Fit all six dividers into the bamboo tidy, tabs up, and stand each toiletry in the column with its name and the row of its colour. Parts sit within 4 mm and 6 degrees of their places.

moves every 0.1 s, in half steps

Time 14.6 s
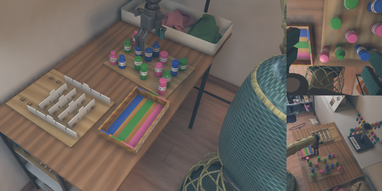C548 R513669483500600500572500569112e621558485

hold
B500500504
B500500515
B500500529
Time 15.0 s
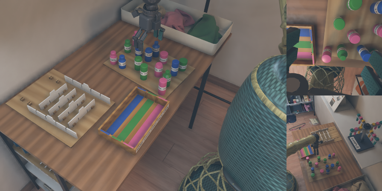C548 R511669480500600500570500571112e620558484

R497500497 B500500543
R497500497 B500500555
R498500496 B500500563
R498500496 B500500569
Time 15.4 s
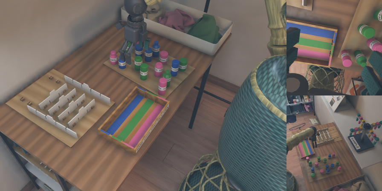C548 R495669457500600500557500582112e603558481

B500500572
B500500573
B500500570
B500500562
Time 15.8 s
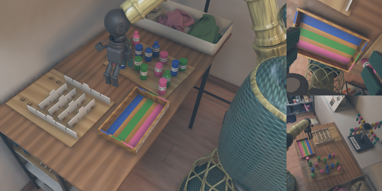C548 R482669425500600500538499592112e582558471

B500500553
B500500543
R500500503 B500500529
B500500514
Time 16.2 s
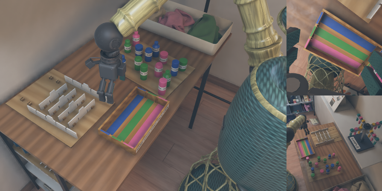C548 R478669408500600501528499596112e571558464

R502500504
hold
hold
hold
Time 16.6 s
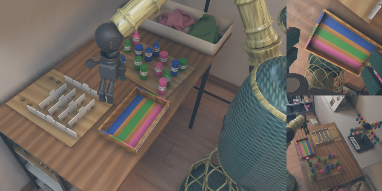C548 R478669408500600500528500596112e570558464

R511506500500504500500
R527512501500508500500
R551522501500514500500
R572532502500522500500
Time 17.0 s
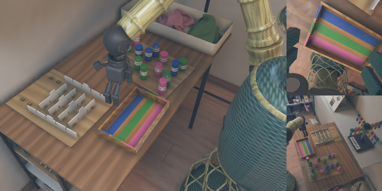C548 R486673408500600500536500593112e574556463

R586540502500526500500e549474486
R592542502500528500500e552474483
R593544503500528500500e552474477
R595542502500528500500e550474473
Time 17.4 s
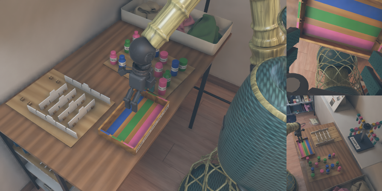C548 R506683409499600500555500584112e585550458

R592540502499526499500
R585540503500526497500
R572536502501522499500
R558526500500516500500
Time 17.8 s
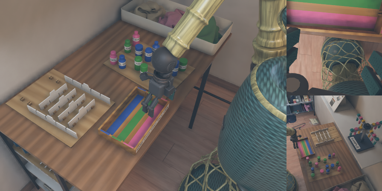C548 R524691409499600500569500573112e595546450

R538516500499512499500
R523510502
R510506501501502499500
hold
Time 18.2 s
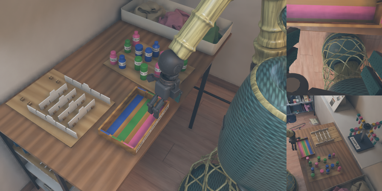C548 R528693409500600500572500569112e597545448

R500498497500500500500
hold
hold
hold
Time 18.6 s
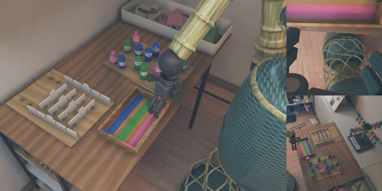C548 R528693409500600500572500569112e598545448

R489502506500498500460
R474504516500498500460
R448508528500496500460e461516524
R427512539500494500460e446522531
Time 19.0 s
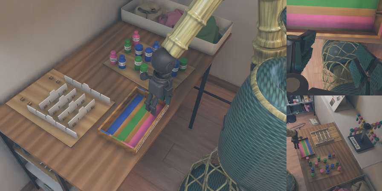C548 R520694413500600500570500571065e593546451

R414514548500494500472e437526534
R409514552500494500500e437530534
R408514553501492501500e439532536
R407514552501492501500
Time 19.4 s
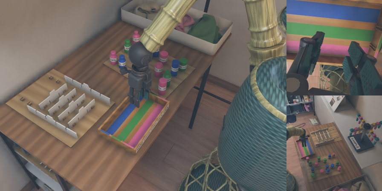C548 R501697425501600500566500575046e579553460

R407514552501494501500
R407514552501492501500
R407512552501492501500e446542537
R407512552500492503500
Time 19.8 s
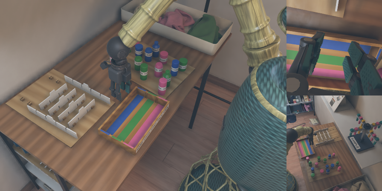C548 R480700436501600500562499579046e566562468

R407514552500492503500
R405514551501492501500
R407514549501492501500e444552530
R407514549500494503500
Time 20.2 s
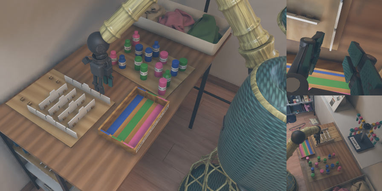C548 R460703448501600500557499582046e554573475

R409512552500494503500
R414512548501492501500
R427510539501494501500
R441508530500496503500e468540516
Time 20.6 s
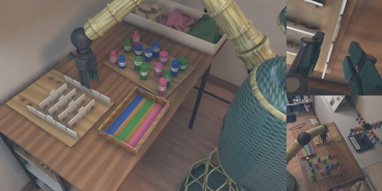C548 R443706458501600500553499585046e544584479

R461504521500496503500
R478502512
R489500503
hold
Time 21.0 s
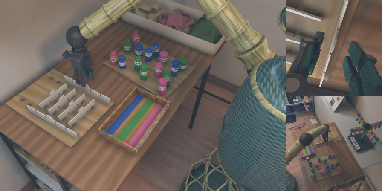C548 R438707460500600500552500586046e541588481

hold
hold
R501508499500500500469
R501520499
R500528500
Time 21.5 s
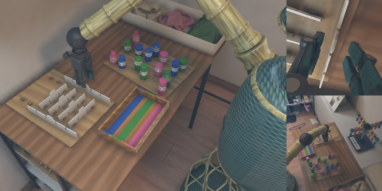C548 R439709460500600500552500585046e540589481

R500532500
R501532499
R500530500
R500522500
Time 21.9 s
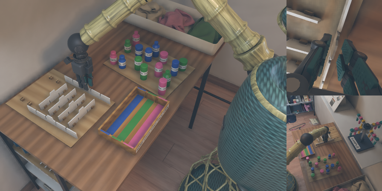C548 R439716460500600500552500586015e537592481

R500516500
hold
hold
R501500499500500500485
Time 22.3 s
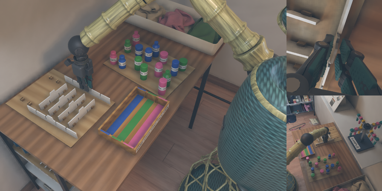C548 R439718460500600500552500586015e537593480

hold
hold
hold
hold
hold
